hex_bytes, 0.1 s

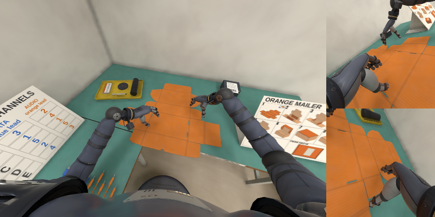R 221 559 432, 1 100 -5, -50 5 86, 96, tips 15 -13 123, 21 103 125, 4 106 125, -12 107 122, -28 104 102. L -63 543 345, 40 92 3, -68 31 -67, 60, tips 15 -11 125, 21 -86 126, 4 -87 125, -12 -86 122, -27 -87 109. Base. Head 5 52. Camera 631, 0 78 62, 100 0 0

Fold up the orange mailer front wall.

7DE81581183F80F73400080080080080080080080080080080080080080080080090E8338558608318C663B8017EF7FF8007DB8008007DB800800800800800800800800800800800800
